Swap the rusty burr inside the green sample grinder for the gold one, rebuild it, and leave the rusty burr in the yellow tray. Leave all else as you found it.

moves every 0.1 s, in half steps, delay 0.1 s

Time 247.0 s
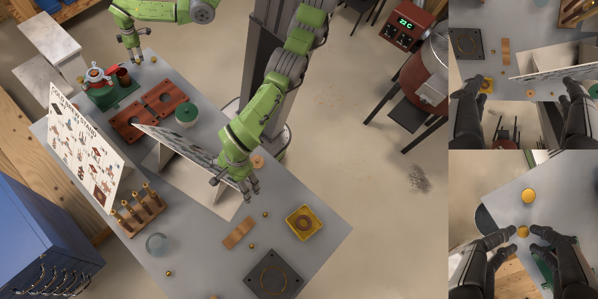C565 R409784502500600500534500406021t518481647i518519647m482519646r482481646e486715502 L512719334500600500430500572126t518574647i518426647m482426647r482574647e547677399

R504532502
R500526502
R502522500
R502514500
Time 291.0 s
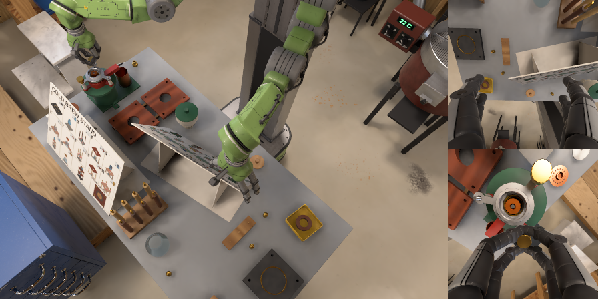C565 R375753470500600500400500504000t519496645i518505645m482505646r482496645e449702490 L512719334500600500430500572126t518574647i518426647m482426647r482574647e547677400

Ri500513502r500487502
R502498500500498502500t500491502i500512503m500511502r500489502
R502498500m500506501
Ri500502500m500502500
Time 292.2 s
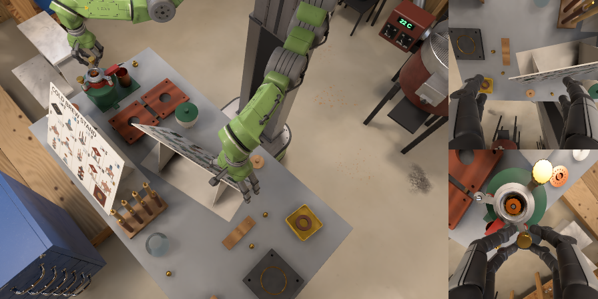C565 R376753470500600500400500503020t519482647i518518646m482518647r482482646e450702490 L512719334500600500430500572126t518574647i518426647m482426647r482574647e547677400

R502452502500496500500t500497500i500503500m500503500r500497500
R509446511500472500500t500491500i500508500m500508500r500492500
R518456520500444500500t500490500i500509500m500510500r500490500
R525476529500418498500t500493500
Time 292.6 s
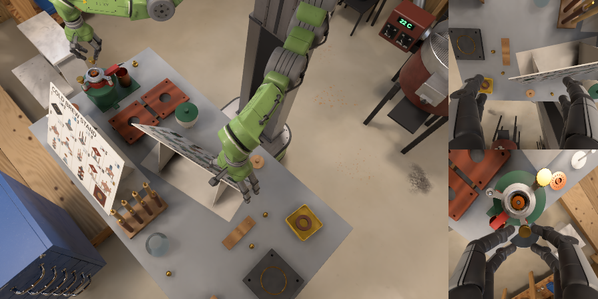C565 R377744471499600500401499489029t519477647i518522647m482522647r482478647e449701490 L512719334500600500430500572126t518574647i518426647m482426647r482574647e547677400

R529494533502400498500m500504500r500496500
R529504535502392500500
R529504535500392500500
R531504535500392498500
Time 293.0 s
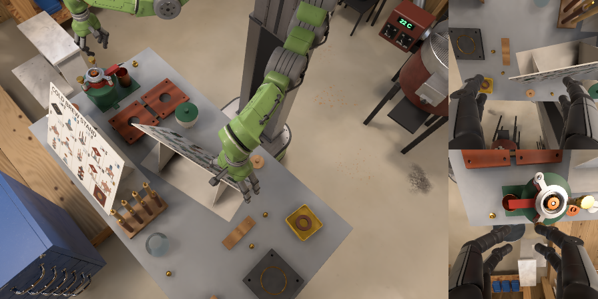C565 R383743479499600500441499419039t519472647i518528647m482528647r482472647e456702494 L512719334500600500430500572126t518574647i518426647m482426647r482574647e547677400

R531506535502392498500
R529510535502392500500
R527514531500390500500
R525522529500390500500
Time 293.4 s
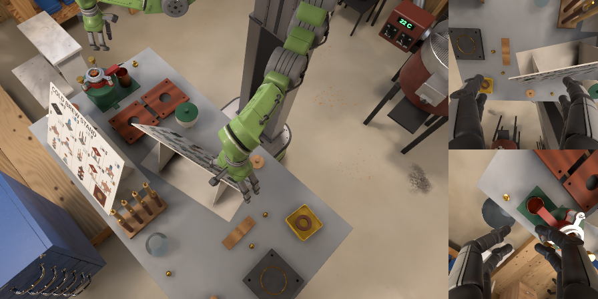C565 R388745485499600500507500400039t519472647i518528647m482528647r482472647e461702497 L512719334500600500430500572126t518574647i518426647m482426647r482574647e547677400

R521528526502392500500
R520534522502392500500
R518536522500392500500
R518536522500392500500
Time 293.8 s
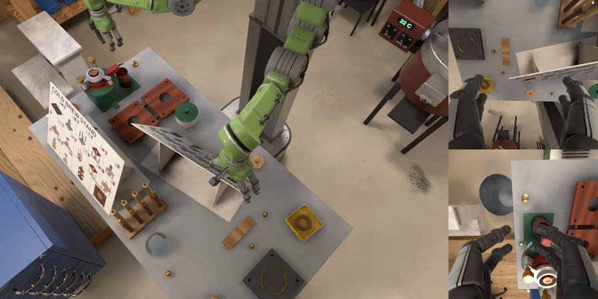C565 R393753491500600500583500445039t519472647i518528647m482528647r482472647e468703500 L512719334500600500430500572126t518574647i518426647m482426647r482574647e547677399

R520536520500392500500
R518536520502392500500
R518536522502392502500
R518536522500392502500
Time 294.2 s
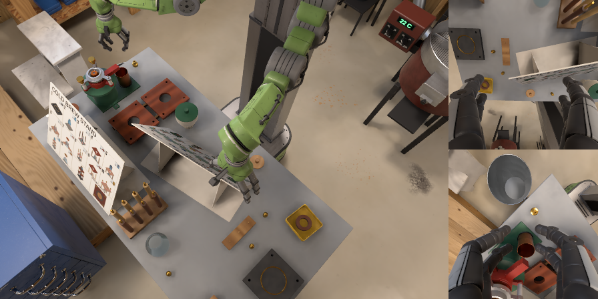C565 R396761495500600500598500522039t519472647i518528647m482528647r482472647e473704501 L512719334500600500430500572126t518574647i518426647m482426647r482574647e547677400

R518536520500392500500
R518536520500392500500
R516538520500396500500
R516550518500418500500
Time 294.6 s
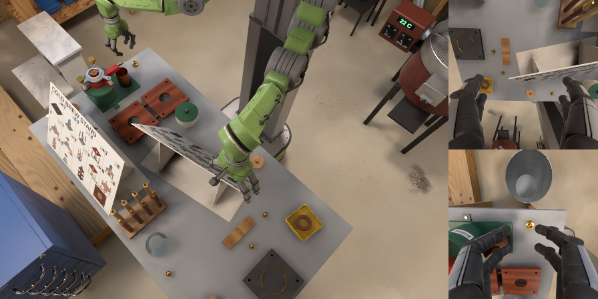C565 R399768499500600500560500580039t519472647i518528647m482528647r482472647e476704502 L512719334500600500430500572126t518574647i518426647m482426647r482574647e547677399

R514558516500444502500
R509558511500470502500
R506550505
R502536502
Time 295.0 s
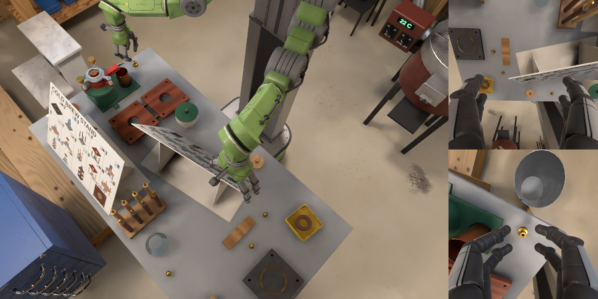C565 R401781502500600500528500596039t519472647i518528647m482528647r482472647e478707502 L512719334500600500430500572126t518574647i518426647m482426647r482574647e547677399

R502522500
R502508502
hold
hold
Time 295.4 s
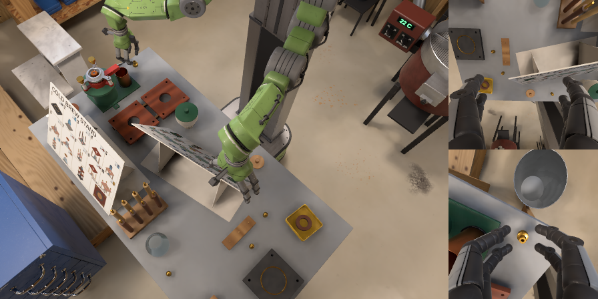C565 R402784502500600500529500596039t519472647i518528647m482528647r482472647e478708502 L512719334500600500430500572126t518574647i518426647m482426647r482574647e547677399

hold
Re494492501
hold
hold
R500498500
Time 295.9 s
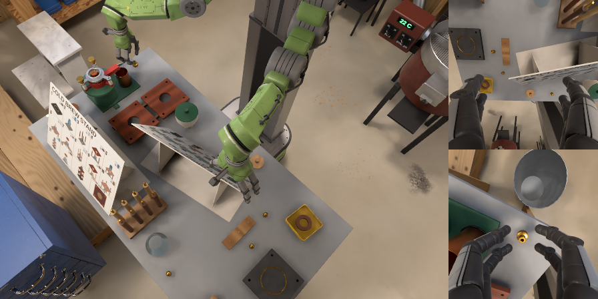C565 R402784502500600500529500596039t519472647i518528647m482528647r482472647e478707502 L512719334500600500430500572126t518574647i518426647m482426647r482574647e547677399

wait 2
R498514500
R496530498
R498536498
R500534500
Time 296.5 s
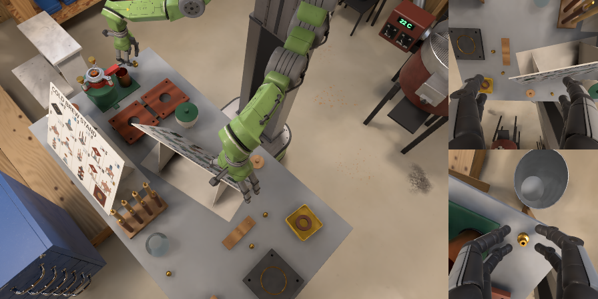C565 R401788501500600500529500596039t519472647i518528647m482528647r482472647e476708502 L512719334500600500430500572126t518574647i518426647m482426647r482574647e547677399

R502526500
R502516502
hold
hold
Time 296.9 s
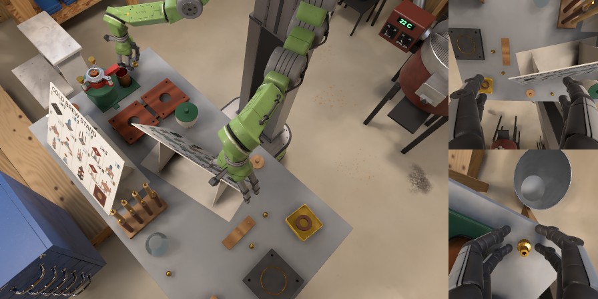C565 R401793501500600500529500596039t519472647i518528647m482528647r482472647e475708502 L512719334500600500430500572126t518574647i518426647m482426647r482574647e547677399

R502500500
Rt500503500i500497500m500497500r500503500
Rt500508500i500492500m500492500r500508500
Rt500501500i500498500m500498500r500502500
Rt500505498i500492498m500492498r500508498
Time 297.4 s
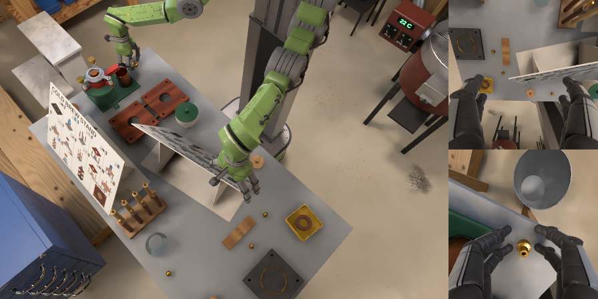C565 R401794501500600500529500596030t519477647i518524647m482524647r482476646e475709502 L512719334500600500430500572126t518574647i518426647m482426647r482574647e547677399

Rt500509497i500486496m500486496r500514496
Rt500513496i500483494m500482494r500518494
Ri500487496r500514496
hold
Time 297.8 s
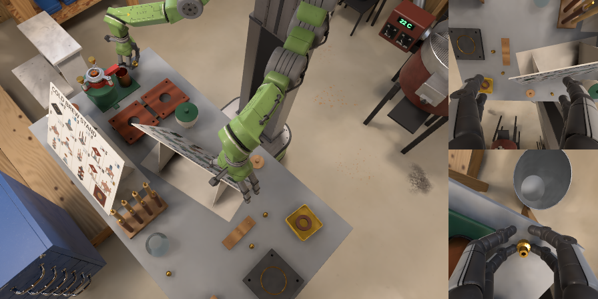C565 R401794501500600500529500596007t519487643i518510642m482518645r482482645e475709502 L512719334500600500430500572126t518574647i518426647m482426647r482574647e547677399

Rt500502500m500487496r500513496
hold
hold
hold
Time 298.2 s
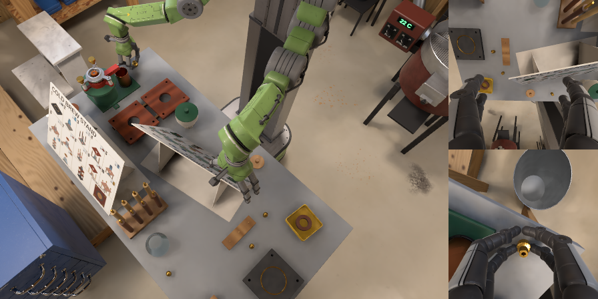C565 R401794501500600500529500596000t519489643i518506641m482519645r482482645e475709502 L512719334500600500430500572126t518574647i518426647m482426647r482574647e547677399

hold
hold
R502486502500500502500
R504474504501500506500
R509472509504500517500
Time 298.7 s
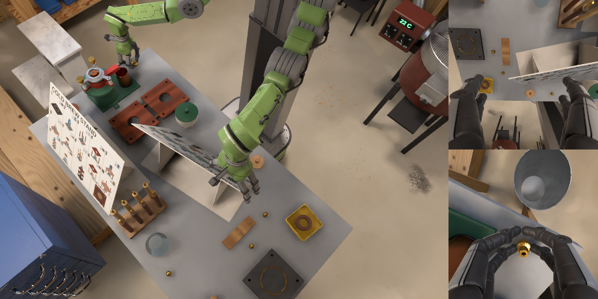C565 R401791502498600500529500596000t519490643i518506641m482518645r482482645e477709502 L512719334500600500430500572126t518574647i518426647m482426647r482574647e547677399

R513474511507500527500
R515478512511500533500
R513482509512500535500
R514490505510500537500
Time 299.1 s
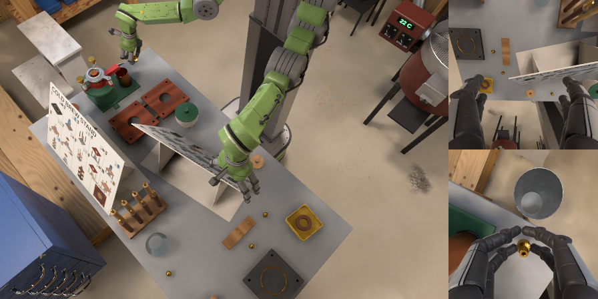C565 R402787504479598506529500596000t519490643i518506641m482518645r482482645e489710502 L512719334500600500430500572126t518574647i518426647m482426647r482574647e547677400

R510496503510500537500
R508498501510500537500
R510500501512500537500
R512500501512500537500
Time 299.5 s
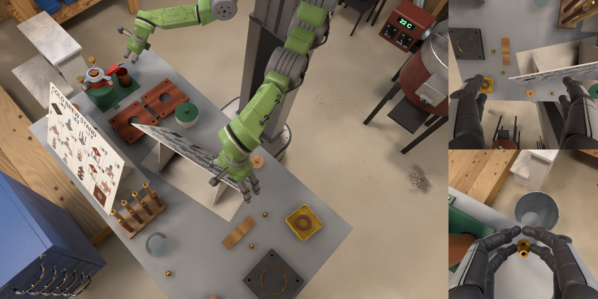C565 R404786504454588514529500596000t519490643i518506641m482518645r482482645e505711503 L512719334500600500430500572126t518574647i518426647m482426647r482574647e547677399

R512500501510498539500
R510500501510498539500
R512502503510500537500
R510502501510500537500
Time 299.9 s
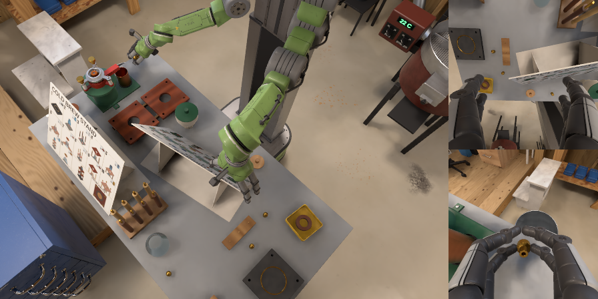C565 R405785505430568521529500596000t519490643i518506641m482518645r482482645e518711508 L512719334500600500430500572126t518574647i518426647m482426647r482574647e547677399

R510504501510500537500
R510504501510500537500
R510504501510500539500
R508502501510500539500
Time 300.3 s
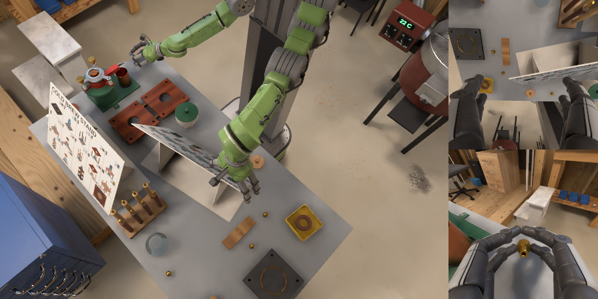C565 R407786505416548525528500596000t519490643i518506641m482518645r482482645e520713511 L512719334500600500430500572126t518574647i518426647m482426647r482574647e547677399

R508502501510500537500
R506502501509500533500
R504502500507500527500
R504506500504500517500
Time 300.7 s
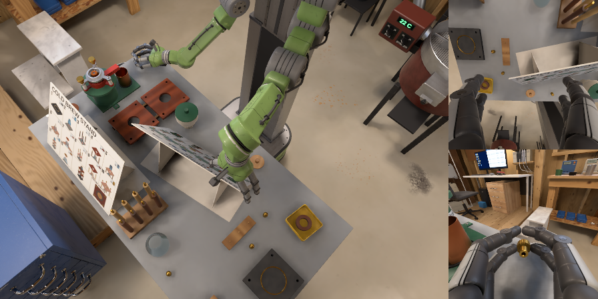C565 R408786505407524527528500596000t519490643i518506641m482518645r482482645e515715512 L512719334500600500430500572126t518574647i518426647m482426647r482574647e547677399

R504512502503500508500
R502514502
R502514502
R500508500
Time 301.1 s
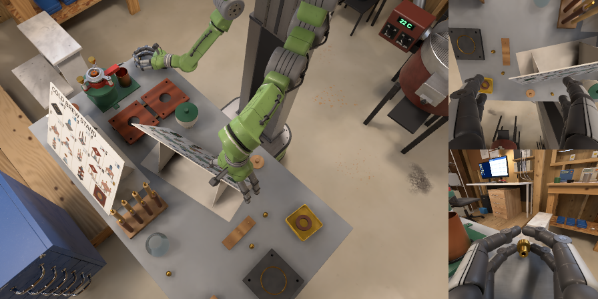C565 R408788505405517528528500596000t519490643i518506641m482518645r482482645e509717510 L512719334500600500430500572126t518574647i518426647m482426647r482574647e547677399

R502504502
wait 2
Ri500501501
Rt500496501i500505502m500492497r500508497
Rt500489503i500514504m500501500r500499500
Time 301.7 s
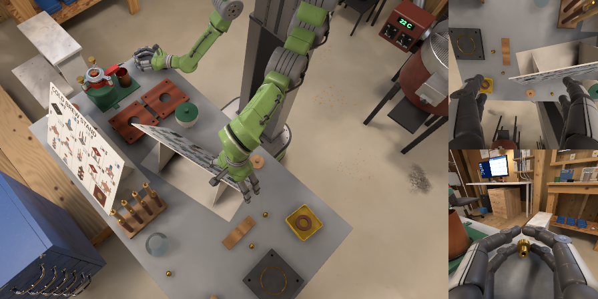C565 R408789505406518528528500596001t519489643i518507642m482519645r482482645e509717510 L512719334500600500430500572126t518574647i518426647m482426647r482574647e547677399

Rt500485503i500519504m500507501r500493501
Rt500488503i500516504m500508501r500492501
Rm500507501r500492501
Rm500503501r500496501
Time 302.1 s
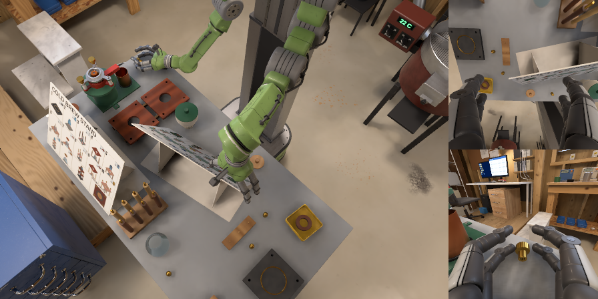C565 R408789505406518528528500596032t519475646i518524646m482525646r482476646e509717510 L512719334500600500430500572126t518574647i518426647m482426647r482574647e547677399

Rr500499500
R500498502
R498490502497500492500
R498482504496500483500
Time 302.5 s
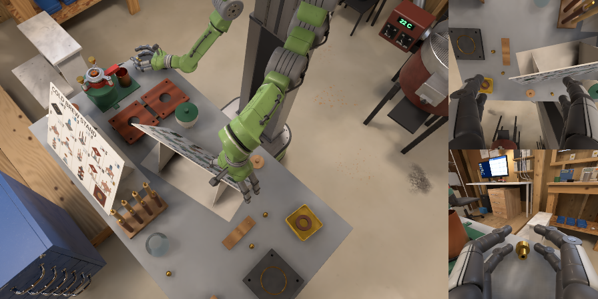C565 R408788505406520528528500596035t519474647i518526647m482526647r482474646e511717510 L512719334500600500430500572126t518574647i518426647m482426647r482574647e547677399

R499470506492502475500
R498464504491502469500
R494468501489500467500
R494478501490498465500
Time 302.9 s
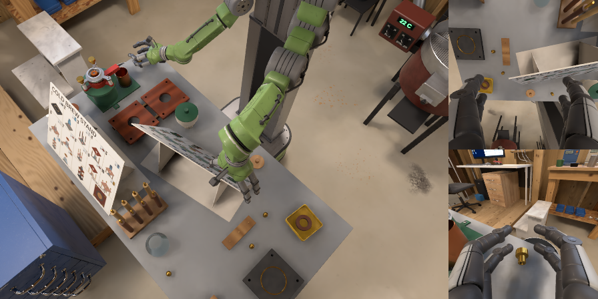C565 R407783506413541527529500596035t519474647i518526647m482526647r482474646e520713512 L512719334500600500430500572126t518574647i518426647m482426647r482574647e547677399

R494488503490498465500
R492494503488500465500
R492498503488500465500
R494500501490500463500
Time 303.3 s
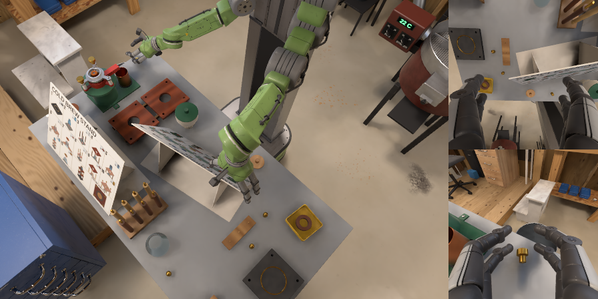C565 R406782506426564522529500596035t519474647i518526647m482526647r482474646e521711508 L512719334500600500430500572126t518574647i518426647m482426647r482574647e547677399

R494500501490500463500
R494500501488498463500
R494500503488498463500
R494500503490500463500
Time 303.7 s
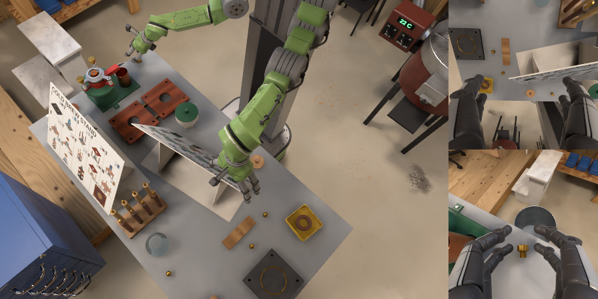C565 R405782506446583516528500596035t519474647i518526647m482526647r482474646e513710504 L512719334500600500430500572126t518574647i518426647m482426647r482574647e547677399

R494500503490500463500
R494502503490500463500
R494502503490500463500
R494502503490500463500
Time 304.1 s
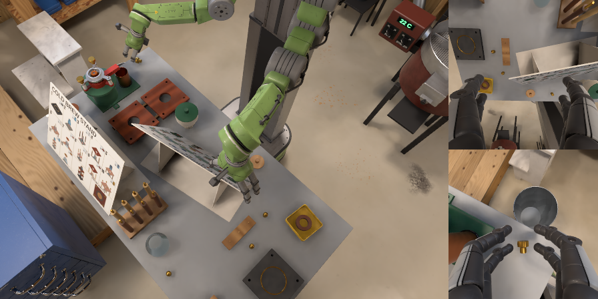C565 R404783506470595509528500596035t519474647i518526647m482526647r482474646e499710503 L512719334500600500430500572126t518574647i518426647m482426647r482574647e547677399

R496500504490500465500
R496502504491500467500
R496502504493500473500
R498500504494500479500
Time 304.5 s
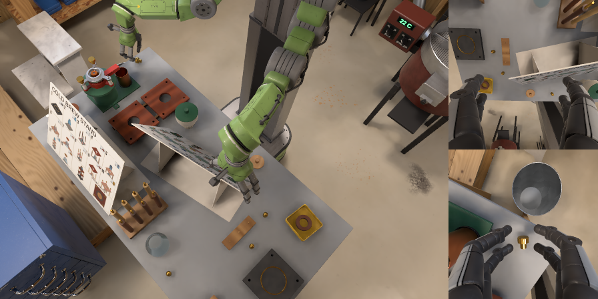C565 R403784506492600502528501596035t519474647i518526647m482526647r482474646e484709503 L512719334500600500430500572126t518574647i518426647m482426647r482574647e547677399

R500498504497500486500
R500498502499500492500
R502500500498500496500
hold
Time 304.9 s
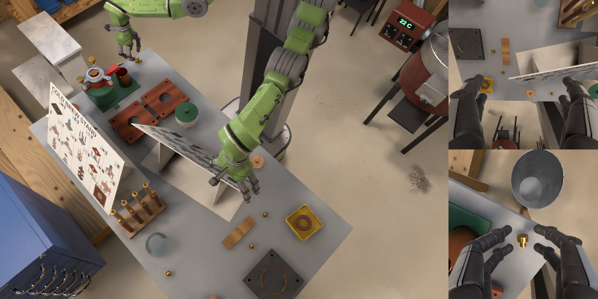C565 R403784506500600500528500596035t519474647i518526647m482526647r482474646e480708503 L512719334500600500430500572126t518574647i518426647m482426647r482574647e547677399

hold
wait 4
R500514500
R500528500
R502534498
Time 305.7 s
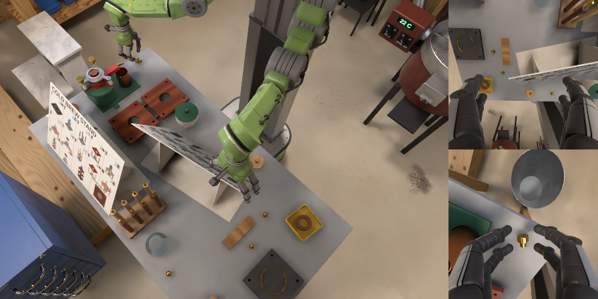C565 R403786506500600500528500596035t519474647i518526647m482526647r482474646e478708503 L512719334500600500430500572126t518574647i518426647m482426647r482574647e547677399

R502530500
R502522500
R500514502
R502506502
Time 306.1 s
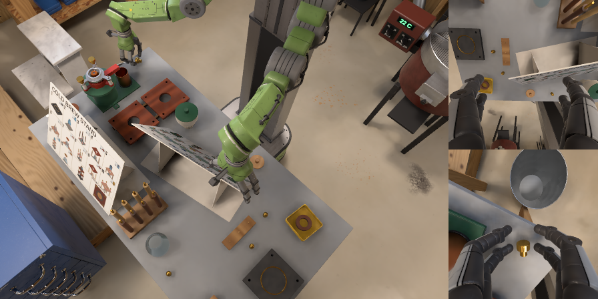C565 R403792506500600500528500596035t519474647i518526647m482526647r482474646e477709503 L512719334500600500430500572126t518574647i518426647m482426647r482574647e547677399

hold
R502500500
Rt500504500i500497500m500496500r500502501
Rt500506500i500495500m500494500r500504501
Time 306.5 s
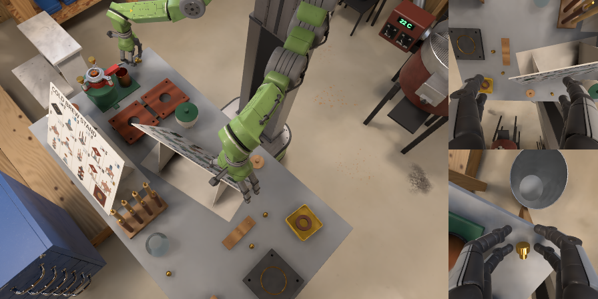C565 R403793506500600500528500596035t519474647i518526647m482526647r482474646e477709503 L512719334500600500430500572126t518574647i518426647m482426647r482574647e547677399

Ri500495500r500505500
Rt500506500i500495500m500494500r500506500
Ri500495500m500495500r500506500
Rt500504498i500494498m500494498r500506498
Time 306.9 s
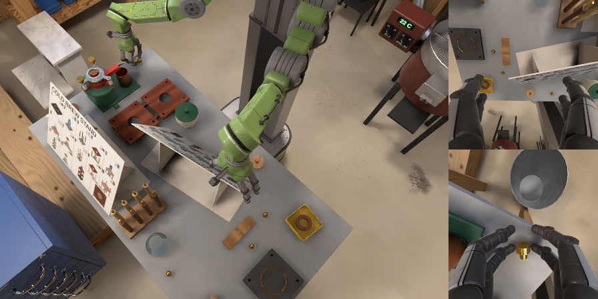C565 R403793506500600500528500596023t519481647i518520647m482520647r482479647e477709503 L512719334500600500430500572126t518574647i518426647m482426647r482574647e547677399

Rt500508497i500489496m500488496r500512496
Rt499500500i500499500m500498499r500503499
Rt500498501r500503500
Rm500498500
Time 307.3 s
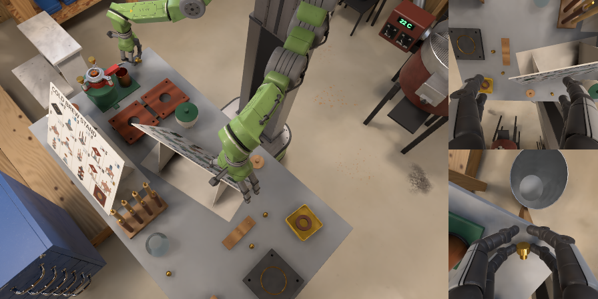C565 R403793506500600500528500596009t518487645i518513644m482518647r482481646e477709503 L512719334500600500430500572126t518574647i518426647m482426647r482574647e547677399

Rr500504500
Rr500505499
R502496500m500496499
R502484500502500502500
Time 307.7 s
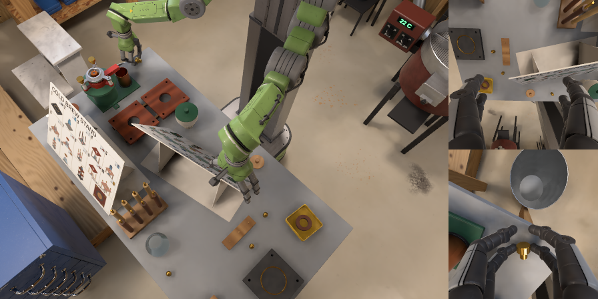C565 R403793506500600500528500596017t518483646i518517646m482519647r482481647e477709503 L512719334500600500430500572126t518574647i518426647m482426647r482574647e547677399

R502474500503500508500r500505498
R506474501504500519500m500495498
R508478501507500527500r500506498
R508482499511502533500m500494498
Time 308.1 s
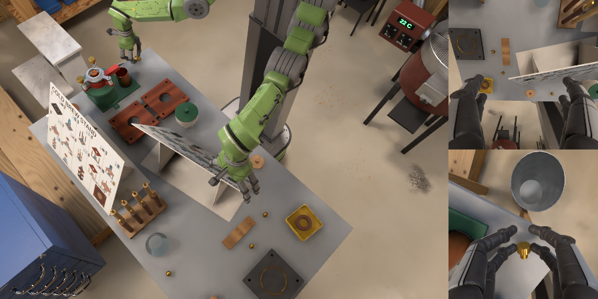C565 R403789506493600502528500596017t519483646i518517646m482519647r482482647e483709503 L512719334500600500430500572126t518574647i518426647m482426647r482574647e547677399

R508484499510502535500
R510490499510500537500m500493498r500506498
R508494499510500537500
R508498499510500537500r500507498
